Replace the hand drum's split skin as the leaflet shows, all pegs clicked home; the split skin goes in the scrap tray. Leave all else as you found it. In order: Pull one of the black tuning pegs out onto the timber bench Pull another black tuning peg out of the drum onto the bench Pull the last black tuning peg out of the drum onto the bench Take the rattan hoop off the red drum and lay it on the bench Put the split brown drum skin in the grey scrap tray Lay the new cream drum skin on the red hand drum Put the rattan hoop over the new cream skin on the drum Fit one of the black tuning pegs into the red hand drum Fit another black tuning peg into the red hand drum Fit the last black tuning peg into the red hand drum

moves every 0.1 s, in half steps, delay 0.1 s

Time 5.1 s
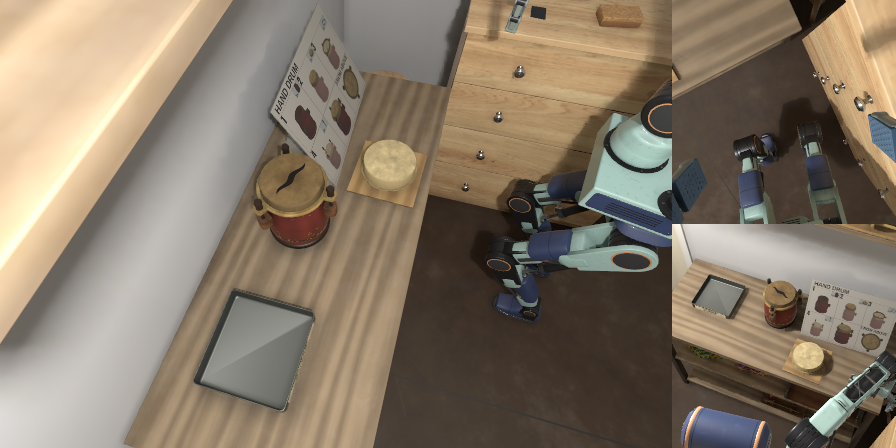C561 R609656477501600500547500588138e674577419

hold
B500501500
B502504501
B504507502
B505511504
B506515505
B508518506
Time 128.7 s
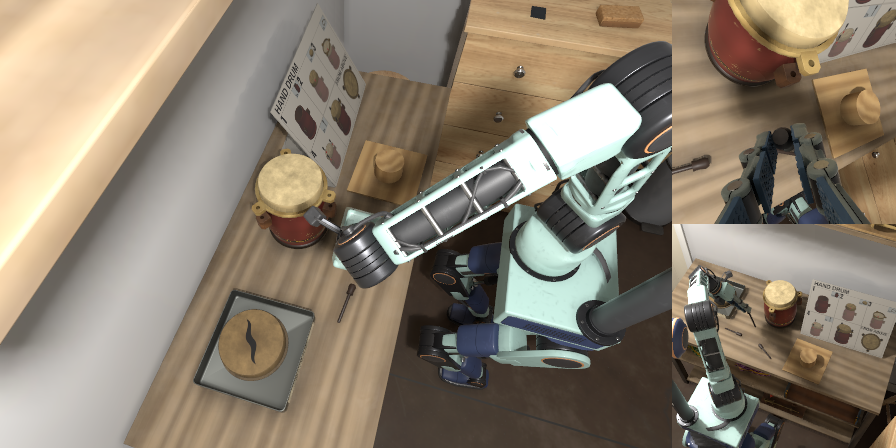C561 R505679346493582558532447579017e584581329

R480450553488534541500
R481452555487536540500
R480454557487536540500
R478462558485534539500
R480486550485530535500
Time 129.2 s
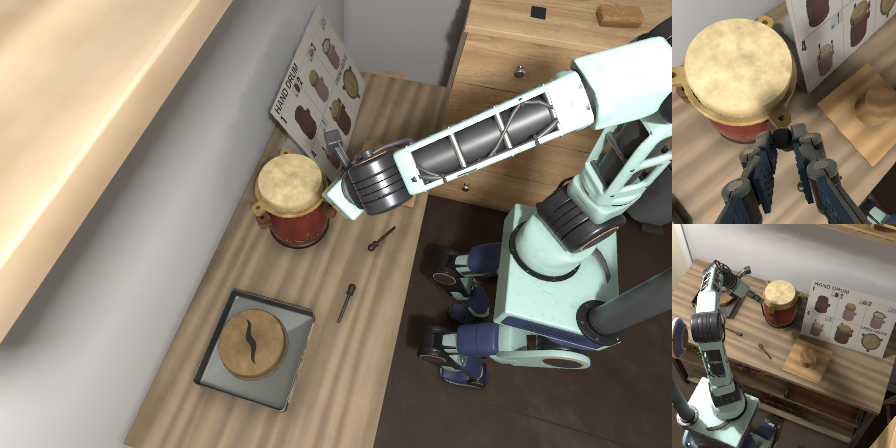C561 R499665362478583552575481563017e597577338

R484508541487526531500
R491512522493516519500
R499504506
hold
R501500498500500500500
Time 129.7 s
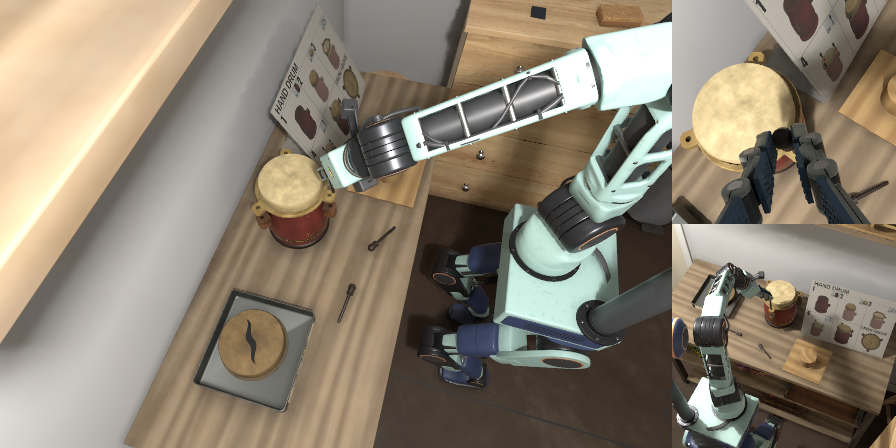C561 R496665369471582549586500551017e599577339

hold
R500502500499500502500
R500506504498500508500
R501508507496500516500
R502508505496500513500
R501508503497500510500
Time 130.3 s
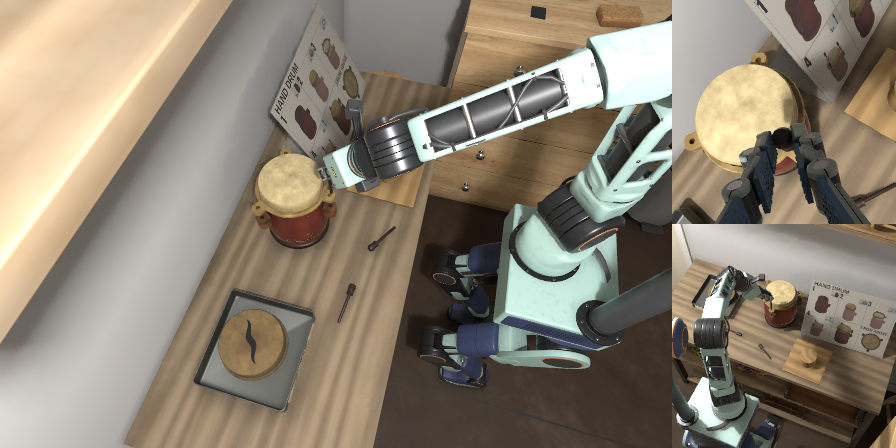C561 R496666370466581548586506551017e601576340

hold
hold
hold
hold
hold
R499502502498500499500
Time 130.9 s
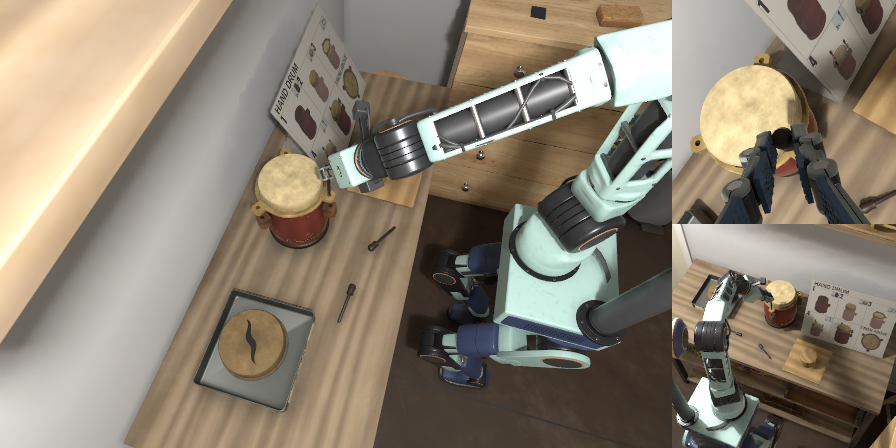C561 R496667370463580547586510551017e603576341

R499506502
R499510502
R502512501
R502510501
R500510500
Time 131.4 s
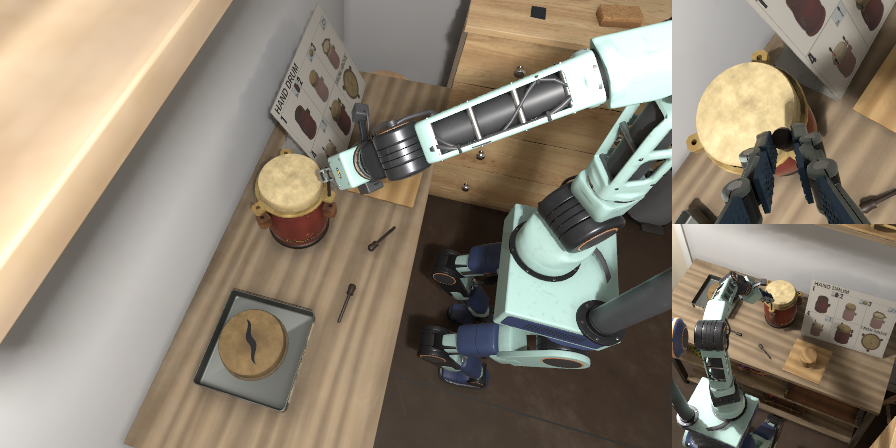C561 R496670371463580547586510551017e602576341

R500512500
R500512500
R500510500
R500510500
R500512500
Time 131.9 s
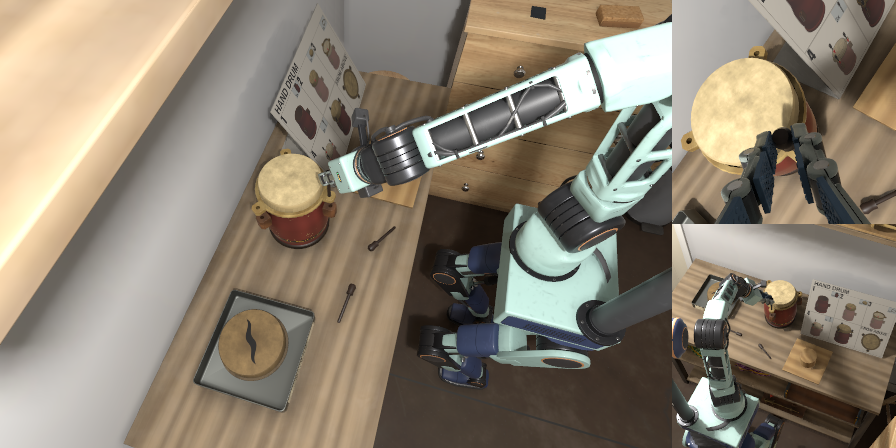C561 R496673370463580547586510551017e601576340

R500512500
R500510500
R500510500
R500512500
R502512501
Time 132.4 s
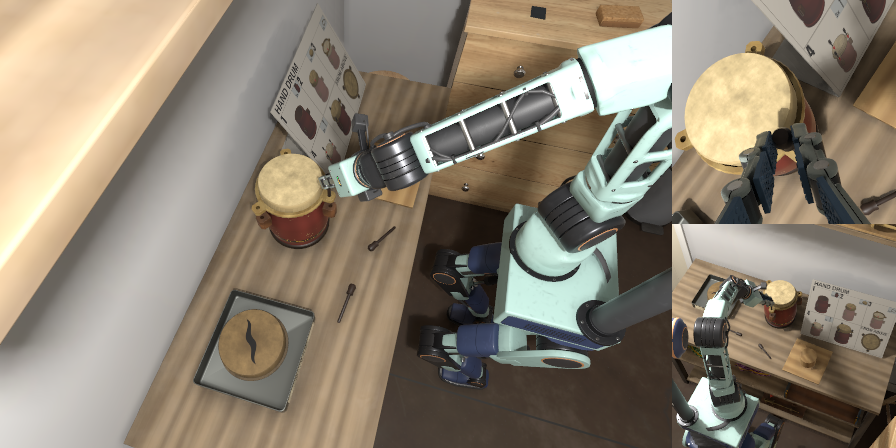C561 R496676370463580547586510551017e599577340

R502510501
R500512500
R500514500
R500516500
R500514500
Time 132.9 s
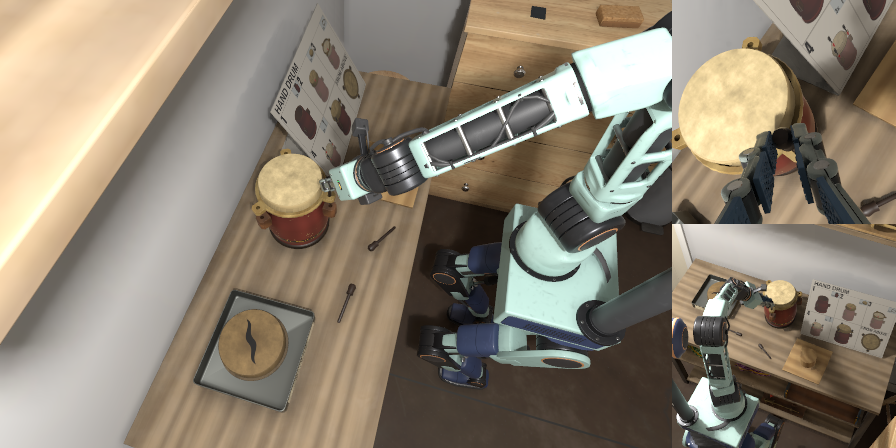C561 R496678371463580547586510551017e598577339

R500516500
R500518500
R500522500
R500520500
R500520500499496497500
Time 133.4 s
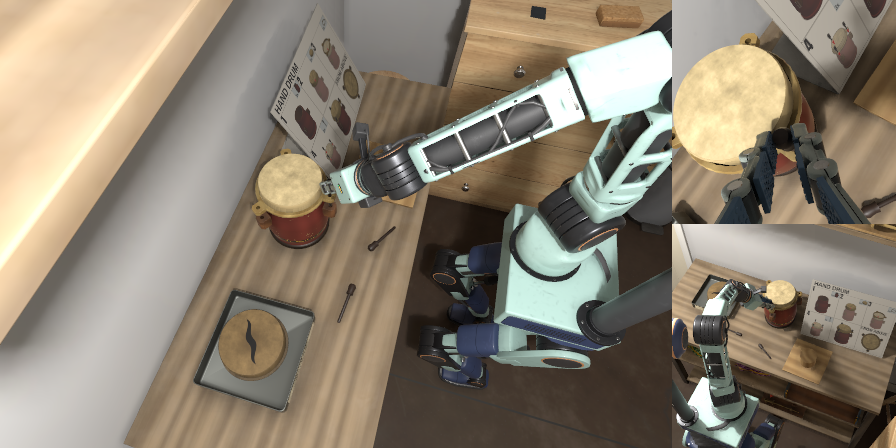C561 R496681370462580547586510551017e596577339

R499520502499490497500
R501520503496484498500
R501518503496476498500
R501518503497472496500
R501518503496472496500
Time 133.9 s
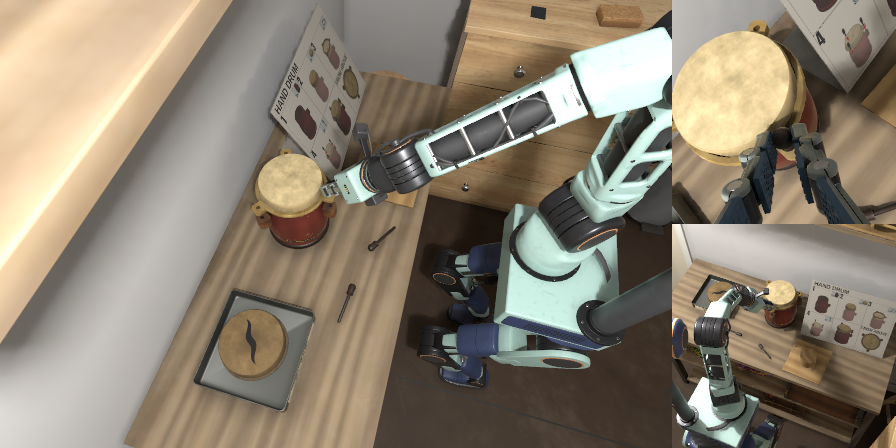C561 R497683371457580541577510562017e598577340

R502520501496472496500
R502520501496472496500
R502520501498476495500
R502518501497482496500
R502518501499488497500
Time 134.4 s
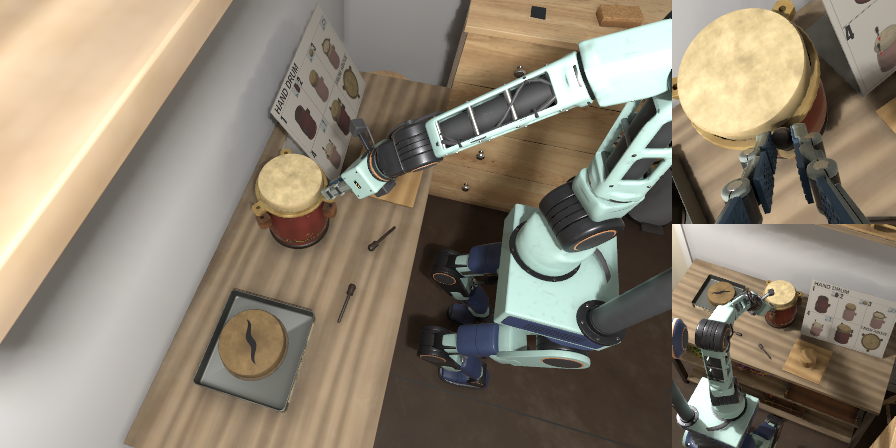C561 R497686372451583527561510579017e602576342

R501518498
R501520498
R501520498
R501522498
R500526500
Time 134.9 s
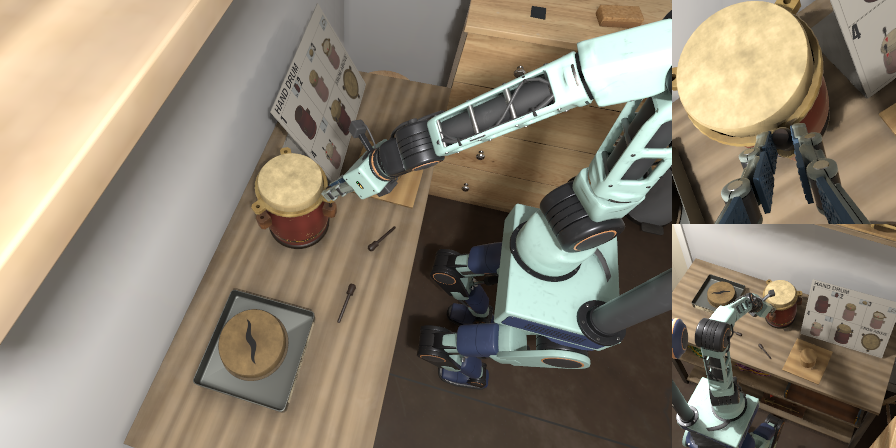C561 R497687372449582526558510581017e601576342

R497502501500500500500
R500502500499500497500
hold
hold
hold
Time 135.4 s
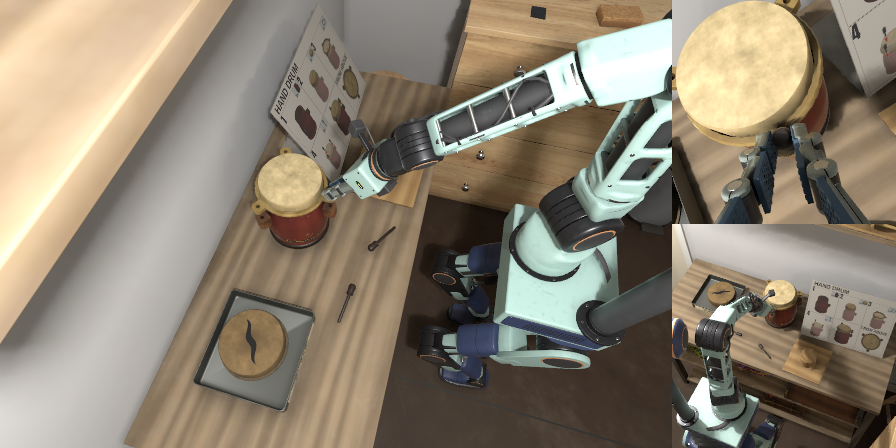C561 R497687372450583526558510581017e601576342

hold
R500502500498500499518
hold
hold
R501500498
R501498498
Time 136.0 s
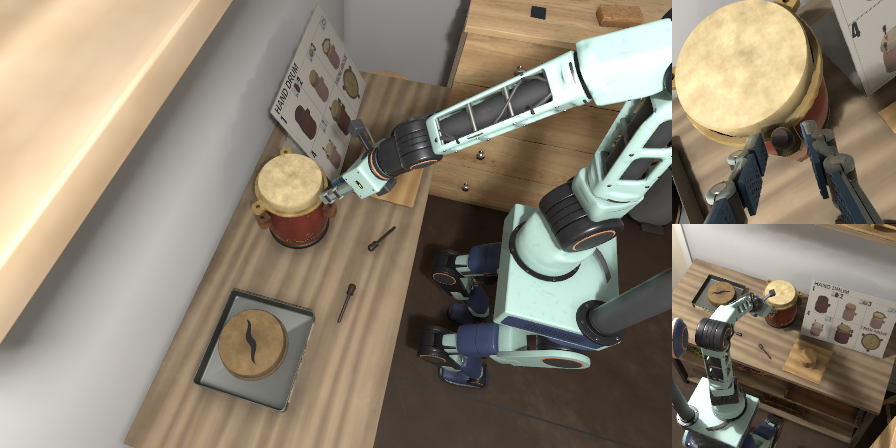C561 R497688372450583525558510581035e601576342

R504482496
R510462494498502499500
R521458486484510501500
R527470473465518503505
R528496462453524501500
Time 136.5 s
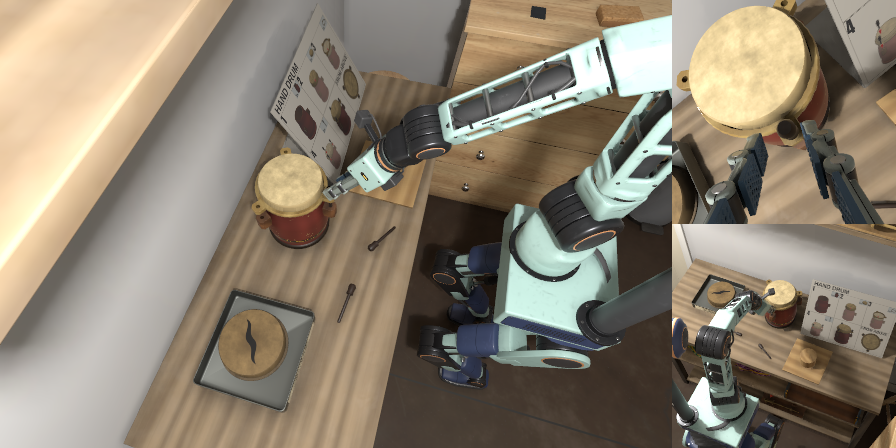C561 R501680368451585518563521574037e611576345

R526526457449528499500
R521546457448528497497
R520552461449528495500
R516550463452528494500
R516552463453528492500
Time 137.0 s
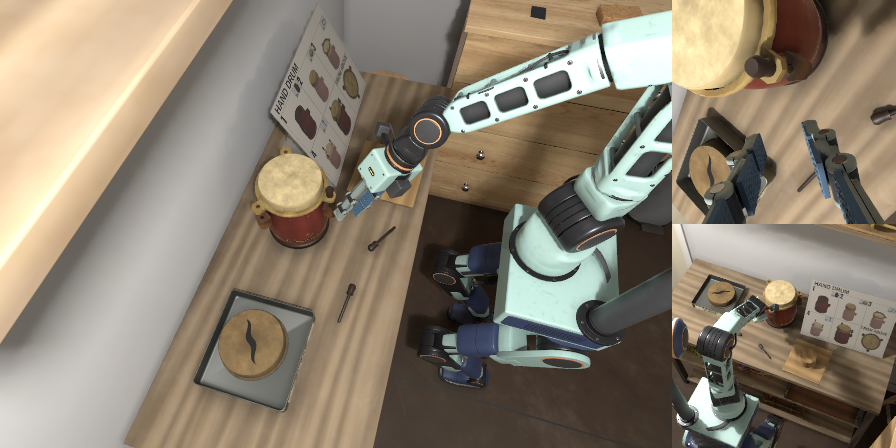C561 R507689358454588492579545543037e609576346

R514554467452528489500
R512556468451528487500
R510556467450528484500
R508556466451528482500
R507556468453526483500
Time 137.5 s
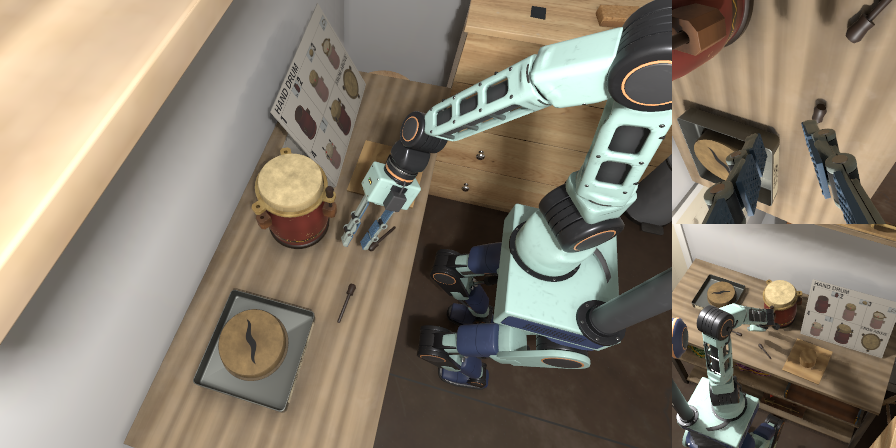C561 R510704349459584464590544499037e589578342

R507558468452526480500
R505558471453524477500
R504560470453524474500
R501556471455522473500
R499554475457518474500
